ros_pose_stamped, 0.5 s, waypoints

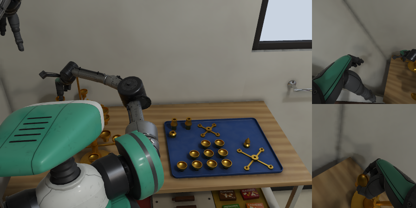R 743 -166 159, 3 20 -98, 99 -14 0, 23, tips 16 21 124, 14 72 125, 7 45 63, -10 43 56, -22 41 51. L 479 -4 586, 11 3 -99, -95 -28 -12, 96, tips 15 12 123, 21 -106 124, 4 -106 125, -13 -107 122, -28 -104 102. Base. Camera -484 89 967, 68 -44 -58, -54 -84 1
right_pose: {position: {x: 0.7428, y: -0.1664, z: 0.1587}, orientation: {x: -0.752, y: -0.652, z: -0.077, w: 0.065}}
right_gripper: {position: 0.0228}
right_thumb: {thumb_x: 0.0160, thumb_y: 0.0208, thumb_z: 0.1240}
right_index: {index_x: 0.0142, index_y: 0.0720, index_z: 0.1248}
right_middle: {middle_x: 0.0066, middle_y: 0.0451, middle_z: 0.0625}
right_ring: {ring_x: -0.0099, ring_y: 0.0428, ring_z: 0.0562}
right_little: {little_x: -0.0218, little_y: 0.0415, little_z: 0.0507}
left_pose: {position: {x: 0.4785, y: -0.0039, z: 0.5864}, orientation: {x: -0.800, y: 0.597, z: -0.034, w: 0.047}}
left_gripper: {position: 0.0960}
left_thumb: {thumb_x: 0.0151, thumb_y: 0.0120, thumb_z: 0.1231}
left_index: {index_x: 0.0211, index_y: -0.1057, index_z: 0.1242}
left_middle: {middle_x: 0.0040, middle_y: -0.1062, middle_z: 0.1253}
left_ring: {ring_x: -0.0125, ring_y: -0.1069, ring_z: 0.1216}
left_little: {little_x: -0.0281, little_y: -0.1044, little_z: 0.1022}
base: {forward: 0.0000, left: 0.0000, turn_left: 0.000}

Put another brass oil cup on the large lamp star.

right_pose: {position: {x: 0.7445, y: -0.1663, z: 0.1481}, orientation: {x: -0.751, y: -0.652, z: -0.077, w: 0.065}}
right_gripper: {position: 0.0075}
right_thumb: {thumb_x: 0.0150, thumb_y: 0.0398, thumb_z: 0.1200}
right_index: {index_x: 0.0171, index_y: 0.0537, index_z: 0.1205}
right_middle: {middle_x: 0.0067, middle_y: 0.0451, middle_z: 0.0624}
right_ring: {ring_x: -0.0100, ring_y: 0.0431, ring_z: 0.0561}
right_little: {little_x: -0.0215, little_y: 0.0415, little_z: 0.0506}
left_pose: {position: {x: 0.4781, y: -0.0039, z: 0.5864}, orientation: {x: -0.800, y: 0.597, z: -0.035, w: 0.047}}
base: {forward: -0.0001, left: 0.0002, turn_left: 0.000}
